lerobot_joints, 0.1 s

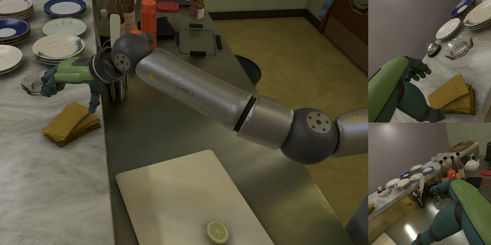R joints 75 39 -49 142 39 -89 120, 449 -26 1272, 39 76 -52, 92 -34 19, 96, tips 15 -12 123, 21 106 124, 4 106 125, -13 107 122, -28 104 102. L joints 90 49 -73 45 73 -49 3, 772 535 1152, 28 7 -96, -95 -12 -28, 76, tips 15 -1 124, 21 -92 125, 4 -92 125, -12 -93 122, -28 -94 107. Camera 272 963 1640, 35 -67 -66, -86 -51 6
{"right_j1.pos": 75.1, "right_j2.pos": 38.6, "right_j3.pos": -49.2, "right_j4.pos": 141.9, "right_j5.pos": 39.1, "right_j6.pos": -88.8, "right_j7.pos": 120.3, "right_grip.pos": 100, "right_thumb_x.pos": 14.9, "right_thumb_y.pos": -12.0, "right_thumb_z.pos": 123.1, "right_index_x.pos": 21.1, "right_index_y.pos": 105.6, "right_index_z.pos": 124.2, "right_middle_x.pos": 3.9, "right_middle_y.pos": 106.3, "right_middle_z.pos": 125.3, "right_ring_x.pos": -12.6, "right_ring_y.pos": 106.7, "right_ring_z.pos": 121.6, "right_little_x.pos": -28.2, "right_little_y.pos": 104.3, "right_little_z.pos": 102.2, "left_j1.pos": 90.0, "left_j2.pos": 48.6, "left_j3.pos": -73.0, "left_j4.pos": 44.9, "left_j5.pos": 73.2, "left_j6.pos": -48.6, "left_j7.pos": 3.3, "left_grip.pos": 79, "left_thumb_x.pos": 15.2, "left_thumb_y.pos": -1.1, "left_thumb_z.pos": 124.5, "left_index_x.pos": 21.3, "left_index_y.pos": -92.4, "left_index_z.pos": 125.3, "left_middle_x.pos": 4.0, "left_middle_y.pos": -92.1, "left_middle_z.pos": 125.0, "left_ring_x.pos": -12.5, "left_ring_y.pos": -93.2, "left_ring_z.pos": 121.5, "left_little_x.pos": -28.2, "left_little_y.pos": -94.4, "left_little_z.pos": 107.3}

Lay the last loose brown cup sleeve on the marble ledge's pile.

{"right_j1.pos": 75.1, "right_j2.pos": 38.5, "right_j3.pos": -49.2, "right_j4.pos": 141.9, "right_j5.pos": 39.1, "right_j6.pos": -88.9, "right_j7.pos": 120.3, "right_grip.pos": 100, "right_thumb_x.pos": 14.9, "right_thumb_y.pos": -12.0, "right_thumb_z.pos": 123.1, "right_index_x.pos": 21.1, "right_index_y.pos": 105.6, "right_index_z.pos": 124.3, "right_middle_x.pos": 3.9, "right_middle_y.pos": 106.3, "right_middle_z.pos": 125.3, "right_ring_x.pos": -12.6, "right_ring_y.pos": 106.7, "right_ring_z.pos": 121.6, "right_little_x.pos": -28.2, "right_little_y.pos": 104.3, "right_little_z.pos": 102.2, "left_j1.pos": 88.7, "left_j2.pos": 59.5, "left_j3.pos": -73.6, "left_j4.pos": 64.3, "left_j5.pos": 66.0, "left_j6.pos": -46.8, "left_j7.pos": 15.0, "left_grip.pos": 79, "left_thumb_x.pos": 15.2, "left_thumb_y.pos": -1.7, "left_thumb_z.pos": 124.3, "left_index_x.pos": 21.2, "left_index_y.pos": -91.5, "left_index_z.pos": 125.1, "left_middle_x.pos": 4.0, "left_middle_y.pos": -91.8, "left_middle_z.pos": 125.1, "left_ring_x.pos": -12.4, "left_ring_y.pos": -92.7, "left_ring_z.pos": 121.8, "left_little_x.pos": -27.9, "left_little_y.pos": -93.5, "left_little_z.pos": 107.2}
